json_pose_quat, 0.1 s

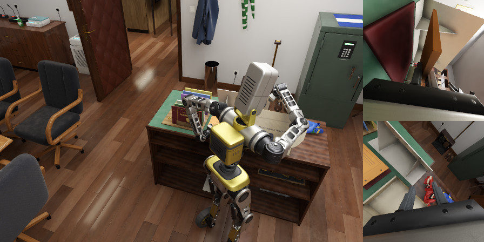R 531 212 1131, 39 51 -77, 88 4 47, 42. L 226 406 867, 98 19 -5, 5 1 100, 10. Base. Camera -799 -767 2170, 39 67 -63, 85 -52 -2
{"right": {"position": [0.531, 0.212, 1.131], "rotation": [0.015, -0.602, -0.722, -0.340], "gripper": 0.042}, "left": {"position": [0.226, 0.406, 0.867], "rotation": [0.437, 0.460, 0.559, 0.534], "gripper": 0.010}, "base": [0.000, 0.000, 0.000]}

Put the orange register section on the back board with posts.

{"right": {"position": [0.530, 0.212, 1.131]}, "left": {"position": [0.229, 0.409, 0.868], "rotation": [0.439, 0.459, 0.556, 0.536], "gripper": 0.000}}
